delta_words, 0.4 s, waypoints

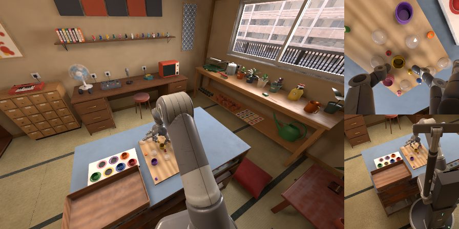R -92 754 634, -3 100 1, -96 -3 26, 53, tips 0 -40 176, 30 125 156, 0 37 178, -30 124 157. Base. Camera 854, 0 61 79, 100 0 0

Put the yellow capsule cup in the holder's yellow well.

R right 6 down 5 away 4 tipaway 0 open 1t500500500i500501499m500500500r500500500
